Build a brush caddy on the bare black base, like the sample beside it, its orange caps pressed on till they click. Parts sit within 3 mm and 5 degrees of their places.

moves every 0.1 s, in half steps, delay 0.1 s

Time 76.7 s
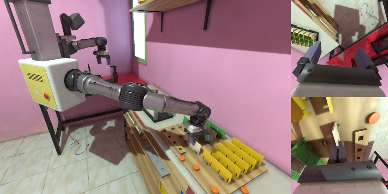C524 R562626388493600496410492458002e489555373 L408557550500600500411500546094e330523570

R500434500e489496485
R500416500
R500402500
R498402506500502500500
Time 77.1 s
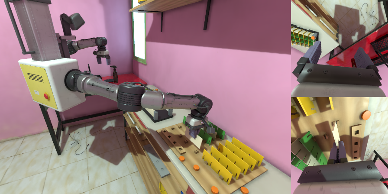C524 R562614389493600497410492458002e487553370 L408557550500600500411500546094e330523570

R492424520500510500500
R486452535500522500500
R478478549500532500500
R474492559501538498500
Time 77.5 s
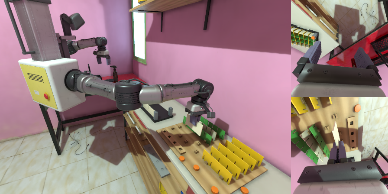C524 R560598393493600497406493467002e485550368 L408557550500600500411500546094e330523570

R472500564501540498500
R474502565501540498500
R474500565501540498500
R474500565501540498500
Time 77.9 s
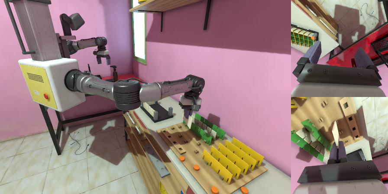C524 R554597406494600499400494495002e485550368 L408557550500600500411500546094e330523570

R472500564501540498500
R474500565501540498500
R474500565501540498500
R474500565501540498500e511510511
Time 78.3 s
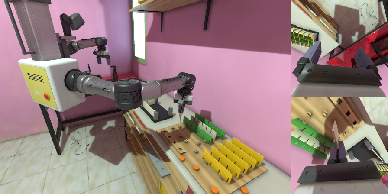C524 R549597419496600500403496523002e486550369 L408557550500600500411500546094e330523570

R472500564500542500500
R472500564500542500500
R474500565499540497500
R474500565499540497500
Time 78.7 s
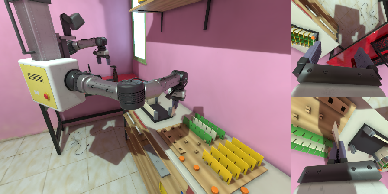C524 R543597433497600501413497550002e489551373 L408557550500600500411500546094e330523570

R472500564498540499500
R472500564500540500500
R474500565501540498500
R475500561499542497500
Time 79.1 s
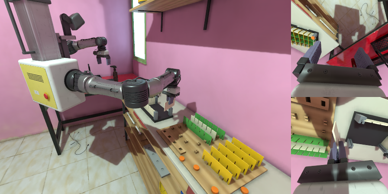C524 R537597446499600501431498572002e493552378 L408557550500600500411500546094e330523570

R479502552498542499500
R482506538498538499500
R485526531500524500500
R486542529
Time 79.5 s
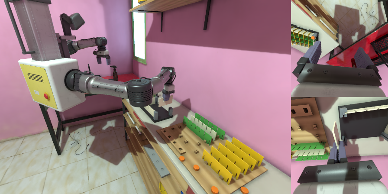C524 R533598456500600500453500588002e497554383 L408556550500600500411500546094e330523570

R492542520
R497530507500500500500
R500516500
hold
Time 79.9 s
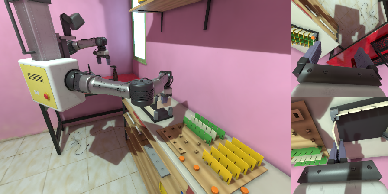C524 R532606459500600500455500589002e498555385 L408556550500600500411500546094e330523570

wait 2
R500500500
R499504497
R497508497502500501500
R499510497
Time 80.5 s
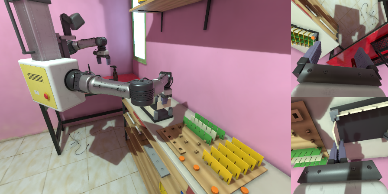C524 R531606459500600500455500589002e498555385 L408557550500600500411500546094e330523570

R500510500
R500512500
R500512500
R500512500
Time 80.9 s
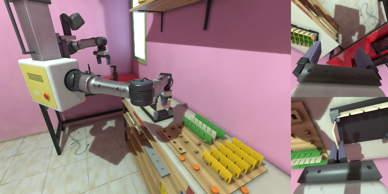C524 R531609459500600501455499589002e497555384 L408557550500600500411500546094e330523570

R500512500
R500512500
R500510500
R500510500
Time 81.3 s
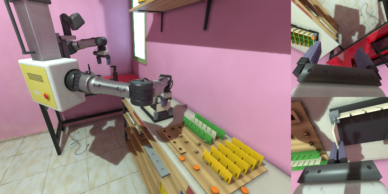C524 R531611459499600501455499589002e497555385 L408557550500600500411500546094e330523570

R500512500
R500512500
R500510500
R500510500
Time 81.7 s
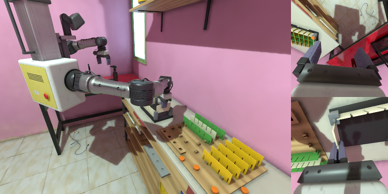C524 R531614459499600501455499589002e498555385 L408557550500600500411500546094e330523570

R500512500
R500512500
R500512500
R500512500
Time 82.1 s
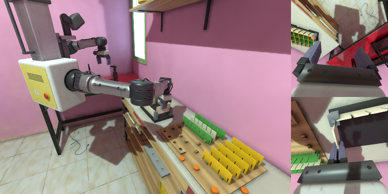C524 R531616459499600501455499589002e498555385 L408557550500600500411500546094e330523570

R500512500
R500510500
R500510500
R500510500
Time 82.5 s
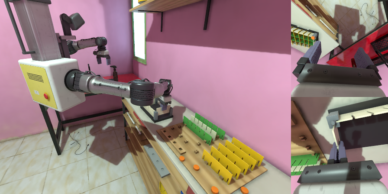C524 R531618459500600501455499589002e498556386 L408557550500600500411500546094e330523570

R500512500
R500512500
R500512500
R500512500
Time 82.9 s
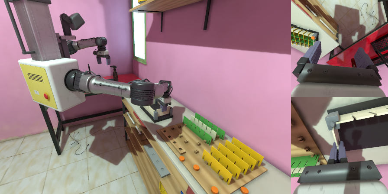C524 R531621459499600501455499589002e498556386 L408557550500600500411500546094e330523570

R500512500
R500510500
R500510500
R500510500
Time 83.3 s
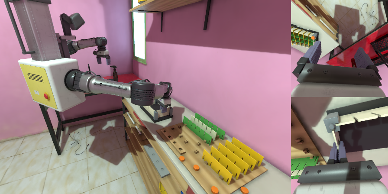C524 R531623459499600501455499589002e499556386 L408557550500600500411500546094e330523570

R500510500
hold
hold
R500500500500500500512
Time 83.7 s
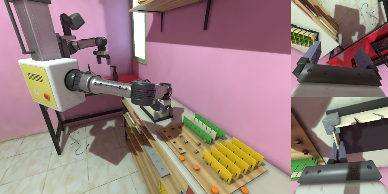C524 R531625459499600501455499589002e499556387 L408557550500600500411500546094e330523570

hold
hold
hold
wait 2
R500498500
